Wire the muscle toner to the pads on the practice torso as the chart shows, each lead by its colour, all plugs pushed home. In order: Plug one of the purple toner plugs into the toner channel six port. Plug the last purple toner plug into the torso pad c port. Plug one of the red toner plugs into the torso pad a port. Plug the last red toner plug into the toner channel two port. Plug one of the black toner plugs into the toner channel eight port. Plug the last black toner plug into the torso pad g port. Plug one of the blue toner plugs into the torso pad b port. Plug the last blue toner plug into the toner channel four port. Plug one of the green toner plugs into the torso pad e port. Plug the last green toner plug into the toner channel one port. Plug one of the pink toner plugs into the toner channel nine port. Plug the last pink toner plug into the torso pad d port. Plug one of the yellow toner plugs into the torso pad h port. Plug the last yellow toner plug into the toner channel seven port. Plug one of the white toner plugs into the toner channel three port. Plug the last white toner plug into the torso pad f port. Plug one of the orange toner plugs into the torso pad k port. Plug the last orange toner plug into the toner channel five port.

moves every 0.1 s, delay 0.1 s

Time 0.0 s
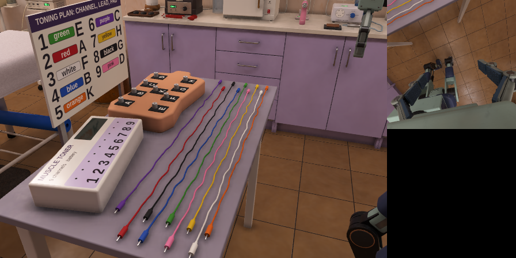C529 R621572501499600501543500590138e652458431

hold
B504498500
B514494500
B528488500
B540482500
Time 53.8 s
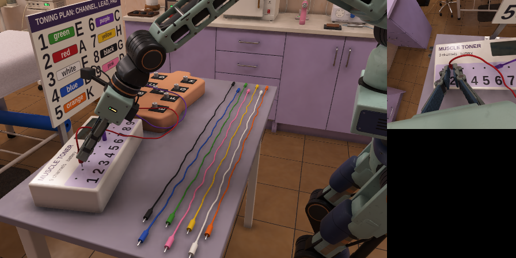C529 R432606418443582496493500600010e546508443

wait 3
R500502500
R500504500500500501500
R500505499
R500506499
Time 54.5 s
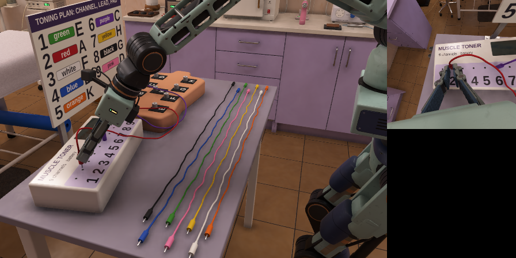C529 R432607418443582496493500600010e546508443

R500508500
R500510500
R501512500
R501515500
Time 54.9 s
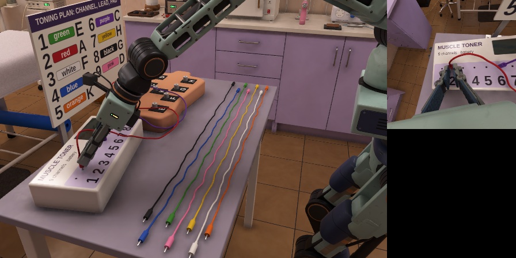C529 R432610418442581496493501600010e546510442

R502516500
R503518500
hold
hold
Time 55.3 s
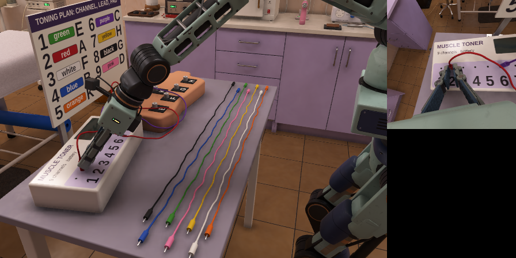C529 R432612418440580495493501600010e546511441

R502509501
R501504500
R500502500
R500500500
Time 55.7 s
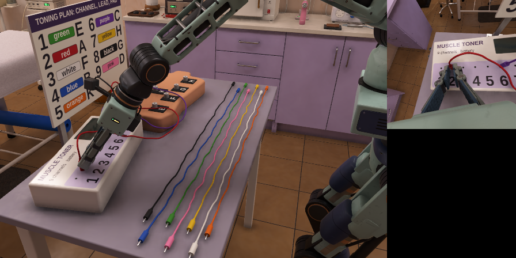C529 R432612418442581496493500600010e546511441

hold
hold
R500500500500500500510
R500500500500500500508
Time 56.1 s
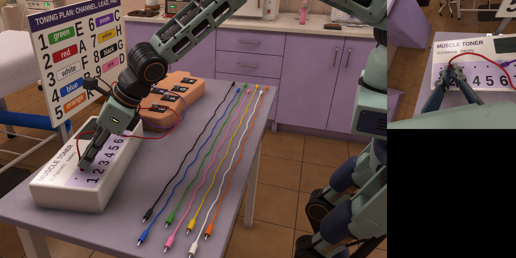C529 R432612418442582496493500600011e545511441

hold
hold
hold
hold
R507493501
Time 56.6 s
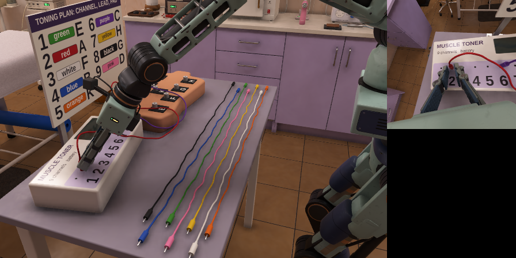C529 R432612418442582496493500600019e545511441

R514486502501501499521
R520478502501503497500
R523476502500506495500e514476502
R522476502500509492500e512481501
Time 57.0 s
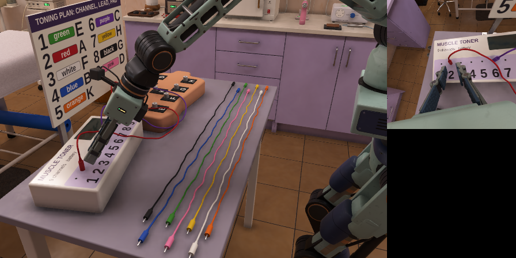C529 R439605418444583498496500600035e549504441

R521478501500512490500
R519481497499514488500
R519484497499515488500
R518486498498515488500
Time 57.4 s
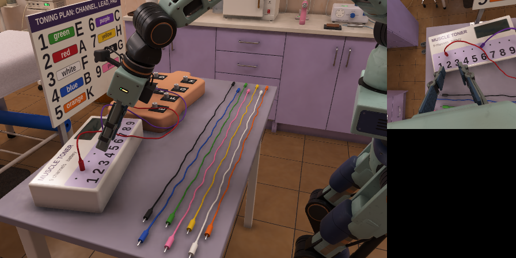C529 R448596418457590506514501599040e553498440

R518489497497515487500
R519492497497515487500
R520494497496516488500
R521495496495516489500
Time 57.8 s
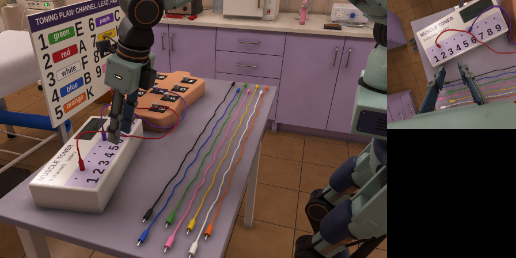C529 R456591417476597509536500593040e552500438

R521496497495515489500
R520498497494515489500
R520499497493515489500
R519499497493515489500
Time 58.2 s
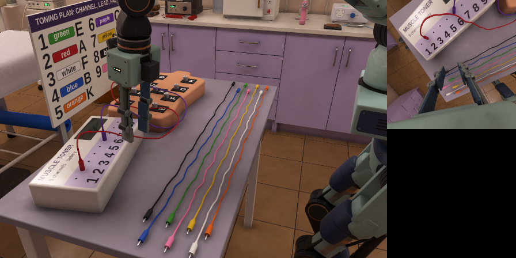C529 R465590416493600504557501582040e551502439

R519499497493515490500
R518500497492515491500
R516500498491515491500
R514502498490515492500
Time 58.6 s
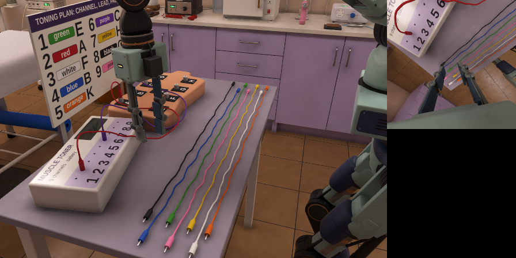C529 R473590414507599493574500568040e550502443

R512505498490515492500
R511507498490515493500
R508509499490515494500
R506510499489515494500
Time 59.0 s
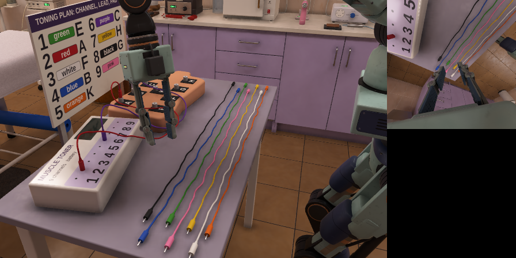C529 R478592414514596475587500549040e550501449

R504512499488515495500
R503516500488516496500
R501517500488515496500
R498518501488515497500
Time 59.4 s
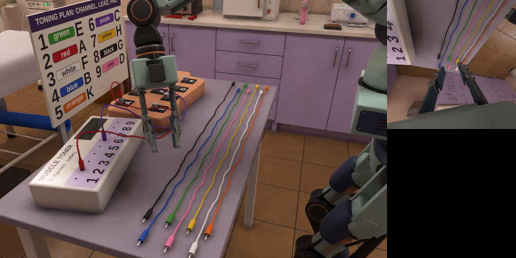C529 R479598413513589456596500528040e549500458

R496520501488515498500
R496521500488515499500
R496522500488515499500
R496522500488516500500
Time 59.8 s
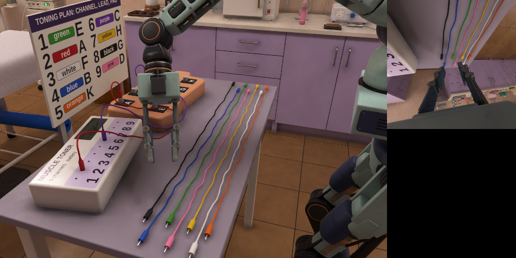C529 R478607413504579439600500506040e548503467

R496521500488516501500
R496522500488515502500
R496522500488514502500
R497522500490513502500
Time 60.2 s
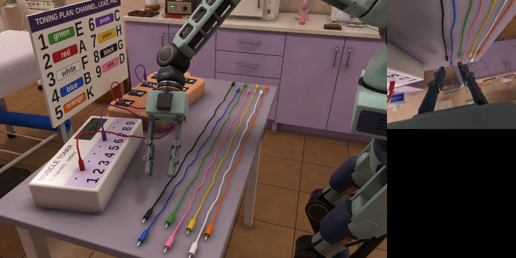C529 R476617413488567427599500483040e546509479

R498520500492511503500
R499515500494507502500
R499510500496504501500
R499505499
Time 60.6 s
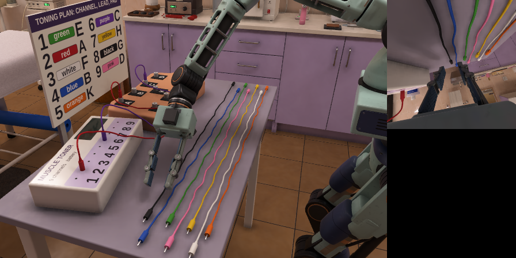C529 R475624414476558422595500470040e546519492

hold
R500501500500501500500
hold
R500500500
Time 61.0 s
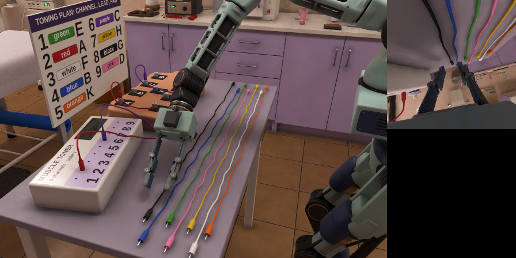C529 R475626414474558422595500468040e546521493

hold
hold
hold
R496502490500500500479
R493504480
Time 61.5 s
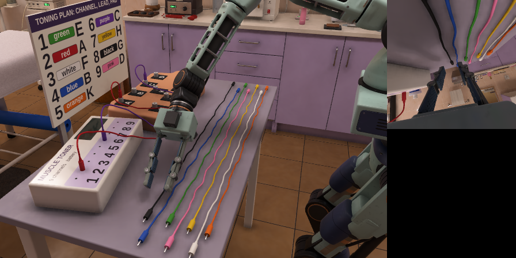C529 R475626413474558422595500468040e546521493

R492505474
R492505476500501500500
R493508481
R495511487500501501500
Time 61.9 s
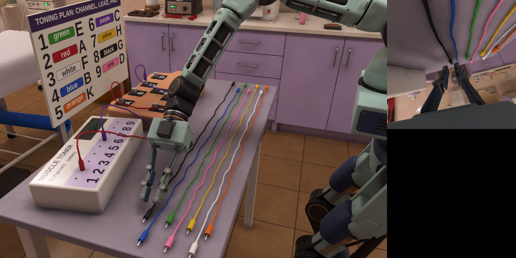C529 R471628403474557422595499468019e543525487

R496509495500502501500
R496503500500503500500
R496500502
R497501502
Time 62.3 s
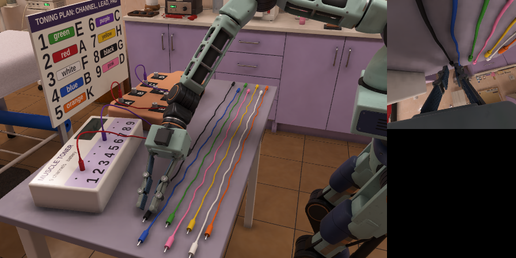C529 R469631401472557423594500465019e541528486

R498506501
R499509501
R499510501
hold
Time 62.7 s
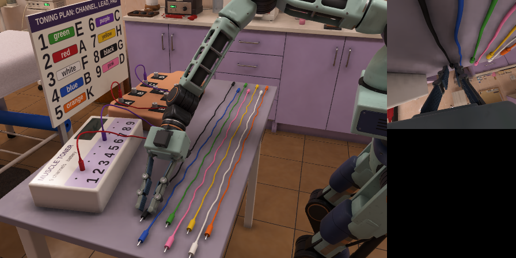C529 R469632401472557423594500465018e541530486

hold
hold
hold
R501502499500500500481
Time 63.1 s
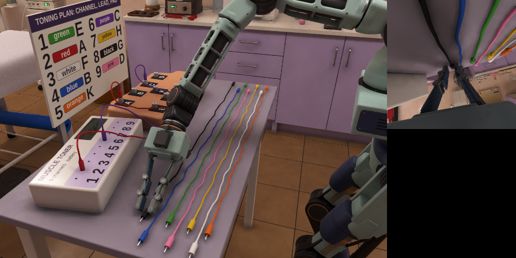C529 R469633401471557423594500465018e541530486

hold
hold
R501502499
hold
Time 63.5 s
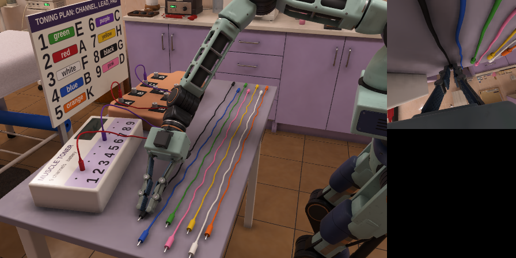C529 R469633401471557423594501465011e541531487

hold
hold
hold
R503493500502498499500
R506483501504495498500
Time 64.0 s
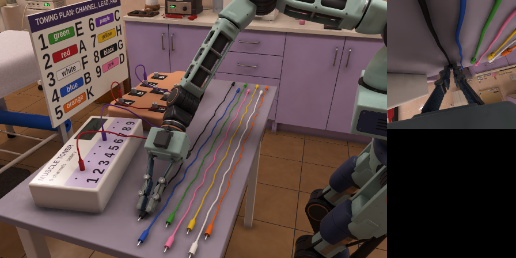C529 R469633401471557423594500465010e541531486

R506473502507492497500
R507469503509490497500
R507467504511488497500
R507467504511486498500
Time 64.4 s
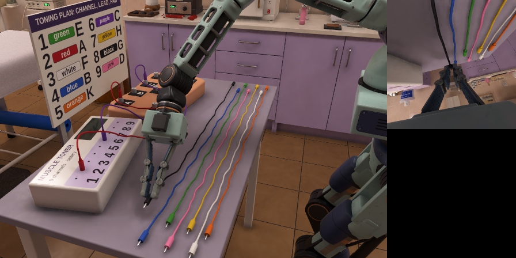C529 R472621402482566427597500476010e543517478

R507466503512486498500
R507466503512486498500
R506466503513486499500
R506467504513485499500
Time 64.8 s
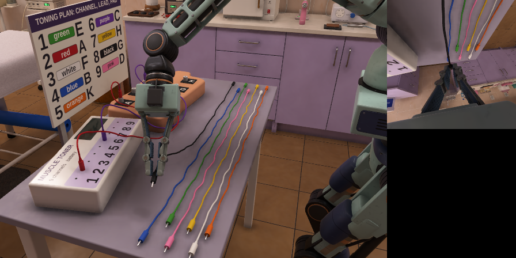C529 R475606404497578437600501497010e547504465

R505469504513485499500
R503470506512486500500
R501473507512486501500
R500475509512486501500
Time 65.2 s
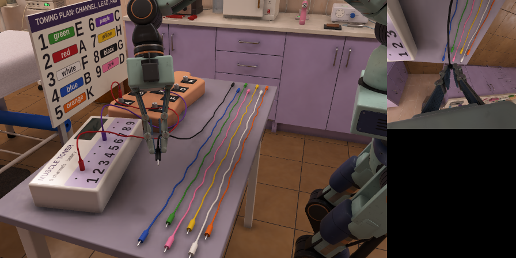C529 R476593406509588453598499517010e550499455

R498479511512486502500
R497482514512486503500
R496485516512486503500
R495487517512486504500
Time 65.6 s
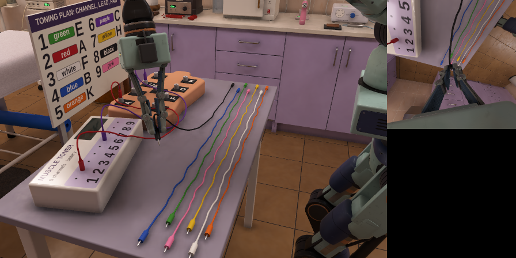C529 R476584411513595472593498537010e550499449

R492491520511485504500
R491493523511485505500
R490497525510486506500
R489498526510486507500
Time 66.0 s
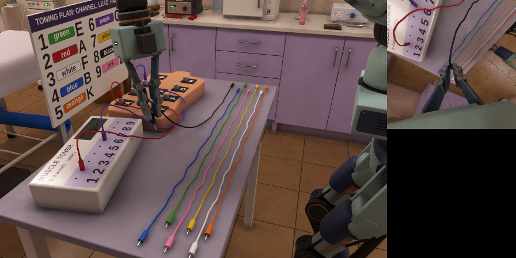C529 R472580420510599491583497556010e550501445

R487500528510486507500
R486501528510486507500
R485501528509486508500
R485501529509486509500
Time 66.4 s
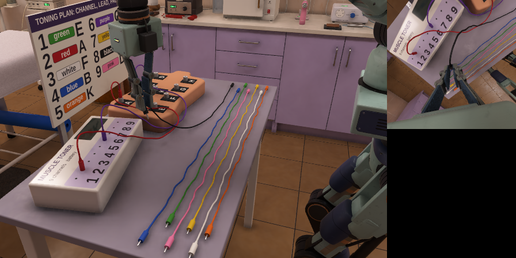C529 R466580432500600506570496572010e551499445

R484502530509486509500
R483501529508486509500
R482502529507485510500
R481502529506485511500
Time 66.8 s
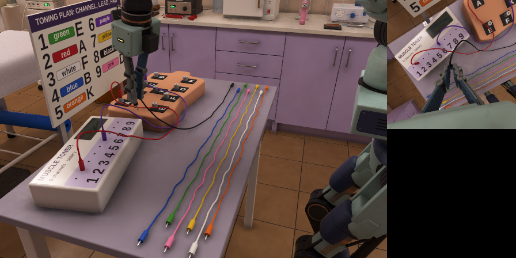C529 R459581445484597517554494584010e554495446

R481503529506486511500
R480503529506486511500
R480505528505486511500
R481507527504486511500
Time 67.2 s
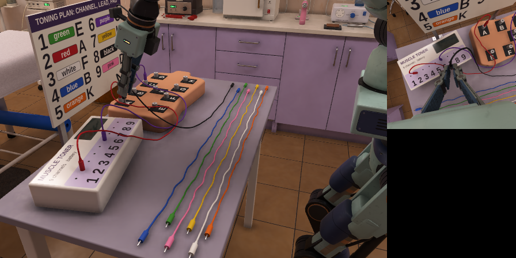C529 R451582457465591520535493593010e557490451

R481515524503486511500
R482523519503488510500
R486531513502491508500
R491534507501494505500
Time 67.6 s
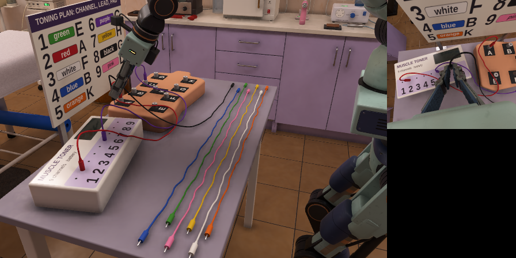C529 R443590467448584516518492598010e557490457

R494534504500497503500
R497531502
R499523500
R500514499
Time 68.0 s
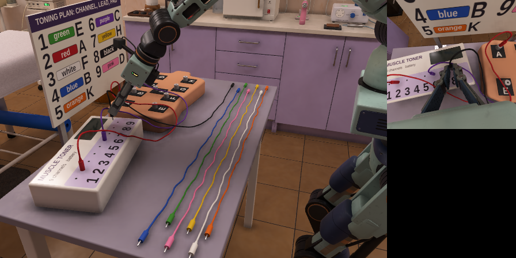C529 R440603469445582514514493599010e552496457

R500506500
R500503500
hold
hold
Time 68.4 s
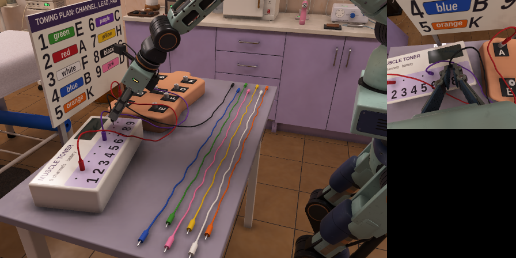C529 R440606469445582514514493599010e550498457

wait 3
R500502500500499501500
R500504499
R500506500
R500507500
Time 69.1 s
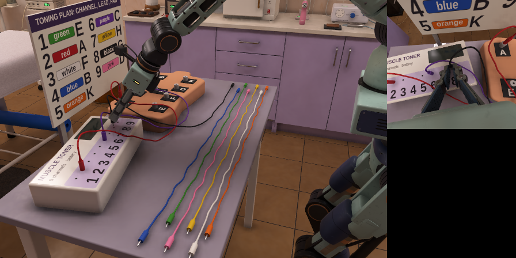C529 R440607468444582514513493599010e550499457

R500508500
R500509499
R501512500
R502515500
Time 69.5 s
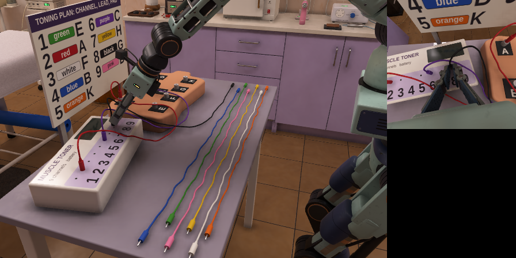C529 R440610468443581514514493599010e549500456

R503515500
R503518500
R503518500
R503513500
